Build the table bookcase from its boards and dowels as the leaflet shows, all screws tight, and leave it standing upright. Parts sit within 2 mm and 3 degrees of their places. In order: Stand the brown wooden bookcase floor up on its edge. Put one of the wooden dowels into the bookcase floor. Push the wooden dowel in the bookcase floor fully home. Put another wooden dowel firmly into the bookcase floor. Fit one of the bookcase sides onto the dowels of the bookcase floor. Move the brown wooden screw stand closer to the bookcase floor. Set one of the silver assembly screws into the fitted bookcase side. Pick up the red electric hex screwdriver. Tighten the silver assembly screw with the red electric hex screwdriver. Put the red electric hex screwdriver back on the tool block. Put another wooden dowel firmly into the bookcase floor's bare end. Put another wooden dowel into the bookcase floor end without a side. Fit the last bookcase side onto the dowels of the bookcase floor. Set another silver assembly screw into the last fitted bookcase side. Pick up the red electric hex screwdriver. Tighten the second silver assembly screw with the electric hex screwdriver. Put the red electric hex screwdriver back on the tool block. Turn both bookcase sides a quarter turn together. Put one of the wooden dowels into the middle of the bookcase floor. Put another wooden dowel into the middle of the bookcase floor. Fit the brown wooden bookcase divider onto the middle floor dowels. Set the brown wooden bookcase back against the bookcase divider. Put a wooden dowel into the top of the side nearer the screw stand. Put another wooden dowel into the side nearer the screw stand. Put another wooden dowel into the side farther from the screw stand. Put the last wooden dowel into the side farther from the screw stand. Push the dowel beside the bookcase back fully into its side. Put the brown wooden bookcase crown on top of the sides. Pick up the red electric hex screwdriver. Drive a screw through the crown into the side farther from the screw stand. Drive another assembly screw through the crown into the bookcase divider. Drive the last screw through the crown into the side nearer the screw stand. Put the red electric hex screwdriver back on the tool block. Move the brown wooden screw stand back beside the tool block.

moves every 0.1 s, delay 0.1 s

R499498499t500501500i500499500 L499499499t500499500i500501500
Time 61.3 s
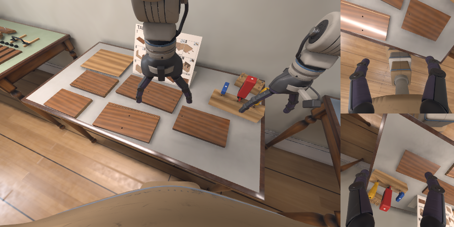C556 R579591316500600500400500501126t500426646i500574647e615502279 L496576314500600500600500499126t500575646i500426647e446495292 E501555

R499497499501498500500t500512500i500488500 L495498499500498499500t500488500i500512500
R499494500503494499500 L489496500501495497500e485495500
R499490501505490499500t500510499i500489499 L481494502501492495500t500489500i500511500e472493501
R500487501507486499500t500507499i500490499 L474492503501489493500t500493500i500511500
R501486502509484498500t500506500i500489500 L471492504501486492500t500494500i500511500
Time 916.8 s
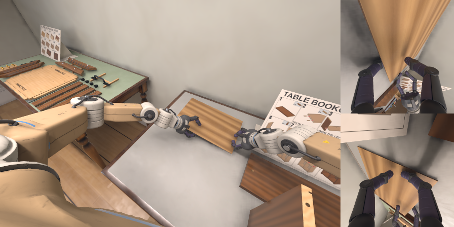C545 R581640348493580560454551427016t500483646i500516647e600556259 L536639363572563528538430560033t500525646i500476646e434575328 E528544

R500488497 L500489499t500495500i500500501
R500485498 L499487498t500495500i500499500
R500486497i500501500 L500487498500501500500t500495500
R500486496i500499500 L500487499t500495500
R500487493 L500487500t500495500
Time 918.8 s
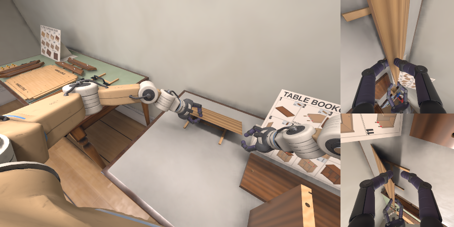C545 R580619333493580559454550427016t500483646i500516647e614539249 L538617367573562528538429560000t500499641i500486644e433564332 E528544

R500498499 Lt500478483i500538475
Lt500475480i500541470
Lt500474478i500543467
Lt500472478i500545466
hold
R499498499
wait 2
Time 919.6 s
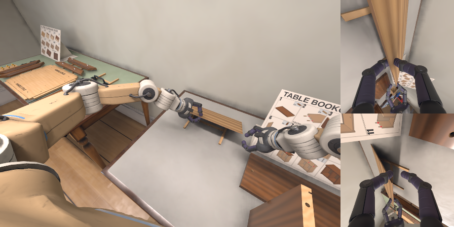C545 R580619333492580559454550426016t500483646i500516647e614539250 L538617367573562528538429560000t500498641i500486643e433564332 E528544

hold
L503492502
L505485507
L508477512
L510472515
L513469518501500499500
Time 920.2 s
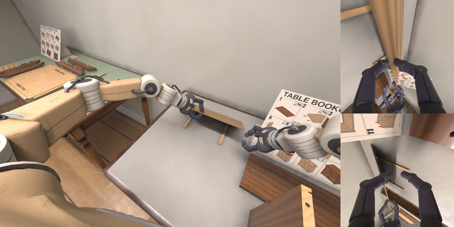C545 R580619333492580559454550426016t500483646i500516647e614539250 L541610372573562528538429560000t500498641i500486643e438559334 E528544

L514469520503499498500
L513473520506499496500
L512477518509500494500t500470476
L509479515510500493500
L507479511510500493500
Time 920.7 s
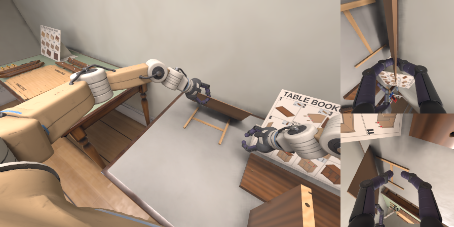C545 R580619333492580559454550426016t500483646i500516647e614539249 L548597383577555533533422553000t500500642i500487643e443555334 E528544

L501473502505499497500
L496465493499499501500
L490466482493500504500
L485473474490501506500t500469474i500543467
L482478470488500507500
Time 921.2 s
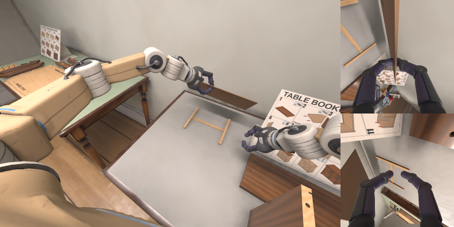C545 R580619333492580559454550426016t500483646i500516647e614539249 L546582380577555533533422553000t500500643i500487643e440547336 E528544

L481478469488500508500e497473501
L482480470488500508500
L483481472489500507500
L485483476490501506500
L487486480492501505500
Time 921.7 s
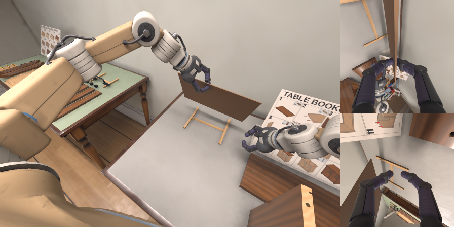C545 R580619333492580559454550426016t500483646i500516647e614539250 L537572365569569521541439567000t500500642i500487643e438535336 E528544

L490490484494500504500
L493492489496500503500
L497495494
L499497497499500501500
Li500543468
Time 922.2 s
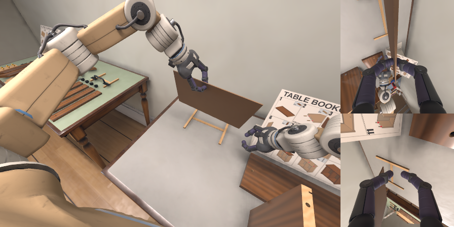C545 R580619333492580559454550426016t500483646i500516647e614539250 L533569360565574515544446572000t500500642i500487643e439531335 E528544

hold
hold
hold
hold
hold
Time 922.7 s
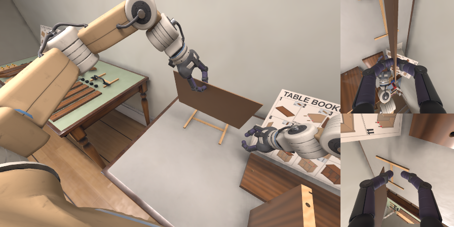C545 R580619333492580559454550426016t500483646i500516647e614539250 L533569360565575515545447572000t500500642i500487643e439531335 E528544

hold
L500498497
hold
hold
hold
R499498498500499499500
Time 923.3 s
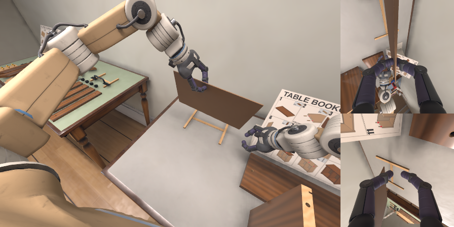C545 R580619333492580559454550426016t500483646i500516647e614539250 L533569359565575515545447572000t500500642i500487643e439531335 E528544

R497496497500497497500
R496495497501495495500
R495494496501494494500 Lt500469473i500543469
R493492494501492493500
R492491494501490491500
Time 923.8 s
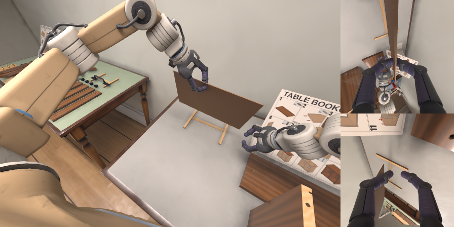C545 R578617332494580559464553424016t500483646i500516647e613536250 L533569359565575515545447572000t500500642i500487643e439531335 E528544

R490490493501488490500
R490488492502487488500
R489488492502486488500
R488488492502485487500
R488488492502486487500
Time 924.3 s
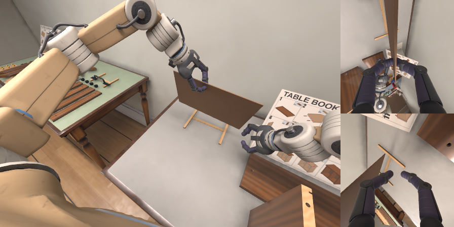C545 R573612329496579561494560420016t500483646i500516647e611530251 L533569359565575515545447572000t500500642i500487643e439531335 E528544

R489487492502486488500
R489488492501486488500
R489488492501486487500e490484504
R489488492502486487500e490483503
R488487492502485487500
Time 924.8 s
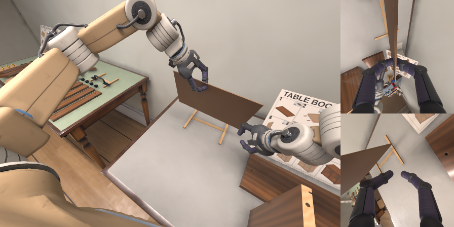C545 R567606325499578562530560426016t500483646i500516647e606522253 L533569359565575515545447572000t500500642i500487643e439531335 E528544

R489488492502486488500
R489488491502486488500 Lt500468472i500543470
R490488491502486488500
R489488492501486487500
R489488492501486487500
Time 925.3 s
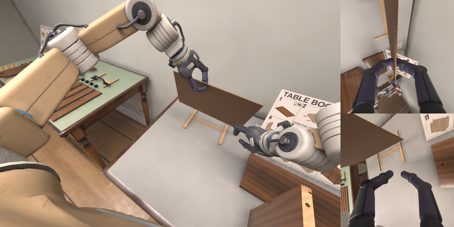C545 R562600321499576565561552440016t500483646i500516647e601515254 L533569359565575515545447572000t500499642i500487643e439532335 E528544

R489488492502486488500
R489488492502486488500
R489488492502486488500
R489488492502486488500
R489488491502486488500
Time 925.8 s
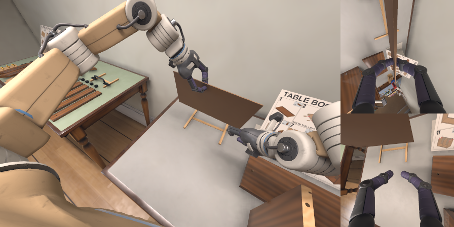C545 R556594318499574567585537461016t500483646i500516647e596508254 L533569359565575515545447572000t500499642i500487643e439532335 E528544

R489488491502486487500
R489488492502486487500
R489488492501486488500
R490488492502486488500
R491489492502487489500e491489496
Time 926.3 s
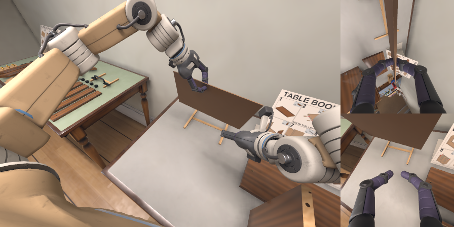C545 R550588314498572569598516486016t500483646i500516647e590501253 L533569360565575515545447572000t500499642i500487643e439532335 E528544

R491489492502488489500
R492491494501490492500
R495494495501493494500
R498497497 Li500542471
R499498498500499499500
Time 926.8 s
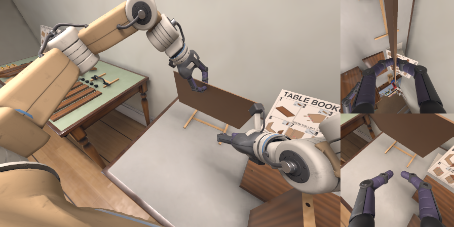C545 R546584312497570571600500505016t500483646i500516647e586497251 L533569360565575515545447572000t500499642i500487643e439531335 E528544

hold
hold
R501499498
B493501500
B485501500
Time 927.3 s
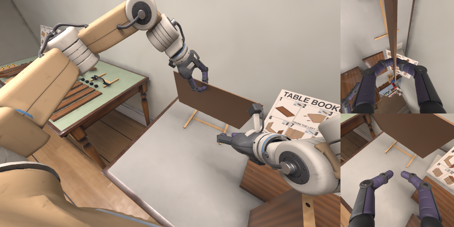C545 R546585312497571571600500505016t500483646i500516647e586497250 L533569359565575515545447572000t500499642i500487643e439531335 E528544

B484501500
hold
hold
hold
hold
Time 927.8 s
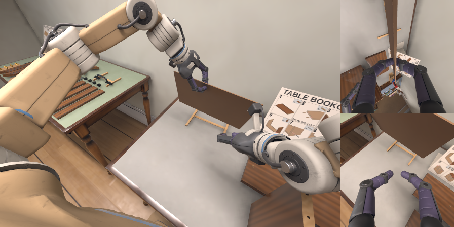C545 R546585312497571571600500505016t500483646i500516647e587497251 L534569360565575515545447572000t500499642i500487643e440531335 E528544

hold
hold
Lt500468471i500542472
hold
L501498499
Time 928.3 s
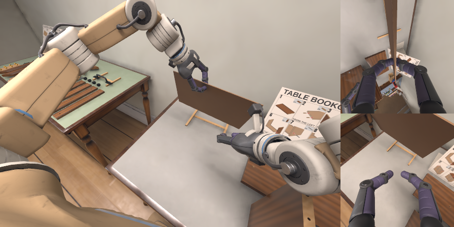C545 R546584312497570571600500505016t500483646i500516647e587497251 L533569360565575515545447572000t500499642i500487643e439531336 E528544

hold
R500498498
R500494498e508504503 L500493498e502497500
R500487498e512503505 L500486498e503491500
R500480498e513499505 L500479498e503484500
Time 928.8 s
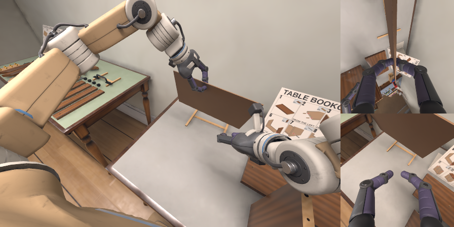C545 R546584312497571571600500505016t500483646i500516647e589499252 L534569360565575515545447572000t500499642i500487643e440532335 E528544

R500474498e513494503 L500474498e504480499
R500473498e511492502 L500472498e504479499
R500475499e508490502 L500474498e504479499
R500481499e505491503 L500480498e503482500
R500481499e505491503 L500481498e502483500
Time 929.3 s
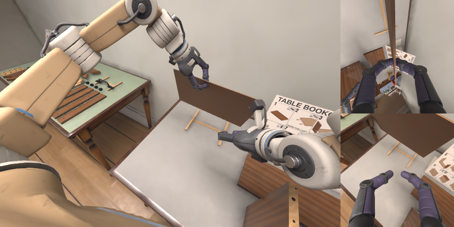C545 R546582313497571571600500505016t500483646i500516647e593505254 L534567360565575515545447572000t500499642i500487643e441532336 E528544

R500480498e506491503 L500480498e502483500
R500479498e506491503 L500478498e503481500
R500478498e506490503 L500477498e503480500
R501478498e506491503 L500477498e503480500
R500481498e506494504 L500481498e502483500
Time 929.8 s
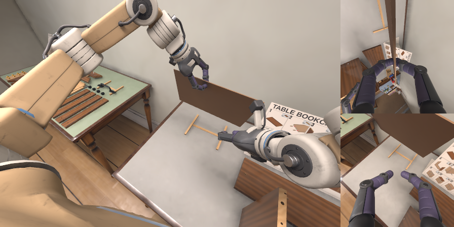C545 R547583313497571571600500505016t500483646i500516647e595510256 L534568361565575515545447572000t500499642i500487643e441533336 E528544

R500487498e505500505 L500487498e502488500
Re505505504
hold
hold
R500498498
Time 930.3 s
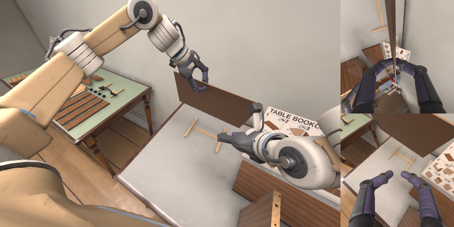C545 R547585313497571571600500505016t500483646i500516647e597514257 L534570361565575515545447572000t500499642i500487643e441534336 E528544

hold
B500500499
B498499491
B496497479
B494496466
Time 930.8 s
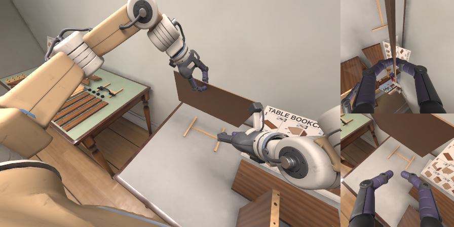C545 R547585313497571571600500505016t500483646i500516647e597514257 L534570360565575515544447572000t500499642i500487643e442534335 E528544

B492495454
Lt500468470i500542473 B490494444
B489493435
B488492428
B487491425
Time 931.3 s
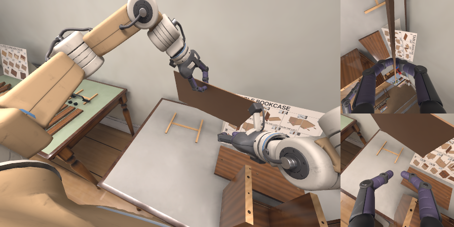C545 R547584313497570571600500505016t500483646i500516647e597514257 L534569360565575515545447572000t500499642i500486643e441534336 E528544

B487491425
B487492426
B487492429
B488493433
B490494442
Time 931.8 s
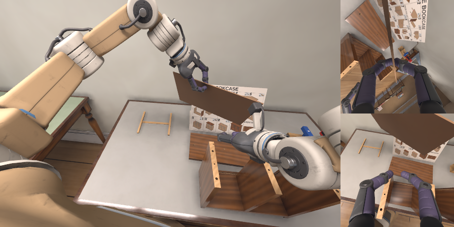C545 R547584313496570571600500505016t500483646i500516647e596514257 L534569361565575515545447572000t500499642i500486644e441534336 E528544

B492494453
B494495465
B497498479
hold
L498498500
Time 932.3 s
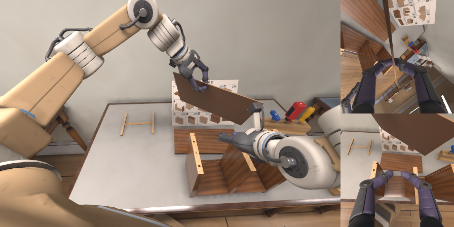C545 R547584313496570571600500505016t500483646i500516647e596514258 L534569361565575515545447572000t500499642i500486644e441534336 E528544

hold
hold
hold
hold
hold
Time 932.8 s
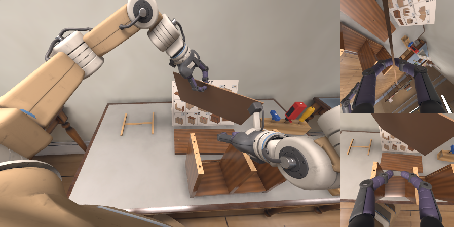C545 R547584313497570571600500505016t500483646i500516647e596514257 L534569361565575515545447572000t500499642i500486644e441534336 E528544

R501499498t500499500i500502500 L501497497
R504501495t500487500i500513500 L504493493498497500500
R507503491t500475500i500525500e508498495 L508489489495494501500e510485498
R511505488t500467500i500534500e509495492 L511485485492492501500e514477496
R513506487t500464500i500539500e512499492 L513482483491490501500e517476494
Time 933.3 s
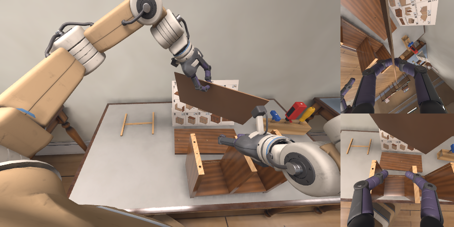C545 R549586310497570571600500505061t500460646i500537647e599513255 L537566357563576514539453579000t500499642i500486644e445529335 E528544

R513507487t500465499i500537499e515505493 L513482482490490501500e519477493
R513507487500499500500t500477499e516508493 L513482483490490501500e519477492
R512508487 L513481483490490501500e520476490
R512507488 L514481482491489501500e521475488
R509507491 L513482482491489502500e521477487
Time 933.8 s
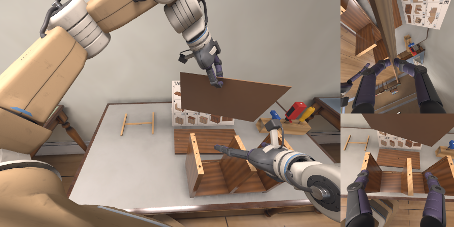C545 R556590305496570571600500506126t500425646i500574646e605515252 L544557349558580512524469592000t500498641i500486644e454516330 E528544

R505508495 L513481482491490501500i500543471e521478486
R497508503 L513481483490490501500e521479484
R491507509499501500500 L513482483490490501500e521480482
R488506512 L512482483491490501500e521481481
R488506512500501500500 L511482483491490501500e521483480
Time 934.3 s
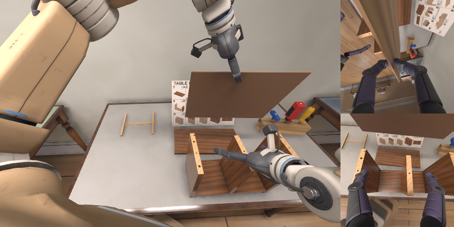C545 R555595308496571570600500505126t500425646i500574646e604519255 L551548340554584508506487599000t500498641i500486644e464505322 E528544

R488507511501501500500 L512482483491490501500e521483479
R489507510501501500500 L512484484491490501500t500470473e521485478
R490505510 L510488486492491501500e518490481
R491504508500501500500 L508494488494493500500e513495487
R493503506 L504504493497496500500e503500498
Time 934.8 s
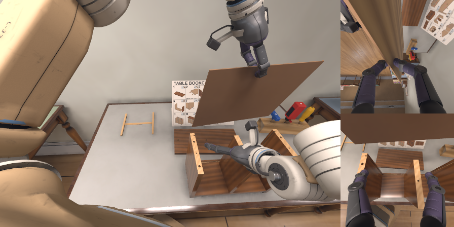C545 R550599314498571571600500503126t500425646i500574646e598524260 L557542333551586503489503599000t500498641i500486644e472498312 E528544

R494503505 L500512497e497504506
R495502504 L498513499500500499500e495505509
R496501502 L498510498
R497499500 L499504498i500544469
hold
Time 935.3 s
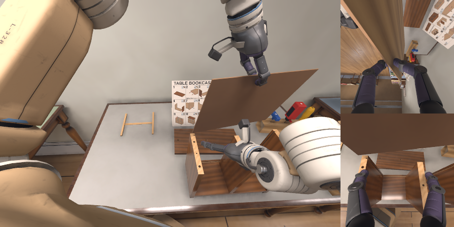C545 R548601316498571571600500503126t500425646i500574646e596525261 L558548333552586503488504599000t500498641i500486644e470500315 E528544

hold
hold
hold
hold
L498499498500500500500
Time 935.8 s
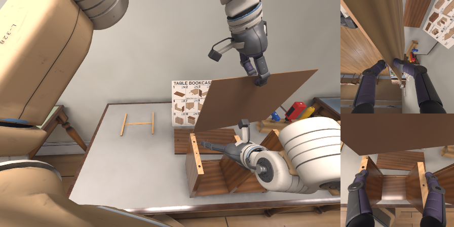C545 R548601316498571571600500503126t500425646i500574646e596525261 L558548333552586503488504599000t500498641i500486644e470500315 E528544

hold
hold
L499498499
hold
hold
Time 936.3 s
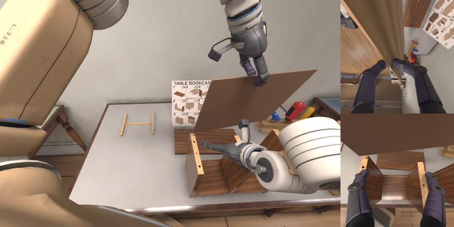C545 R548601316498571571600500503126t500425646i500574646e596525261 L558548333551586503488504599000t500498641i500486644e470500315 E528544

hold
hold
hold
L498499498
Lt500471474
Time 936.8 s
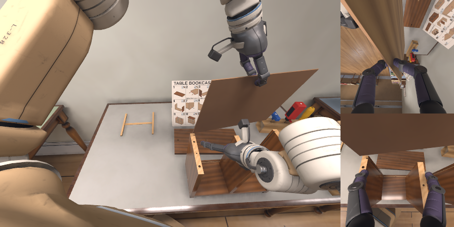C545 R548601316498571571600500503126t500425646i500574646e596525261 L558548333551586503488504599000t500498641i500486644e470500315 E528544

hold
hold
L499498499499501500500
hold
L499499499499502499500
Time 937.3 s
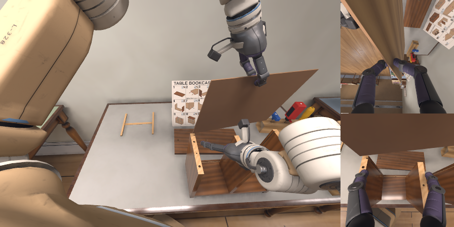C545 R548601316498571571600500503126t500425646i500574646e596525261 L558548333551586502489505599000t500498641i500486644e470500315 E528544

L498499499498503499500
L498499499497504499500
L499499499497504498500
L499499499498504498500
L499499499498504499500
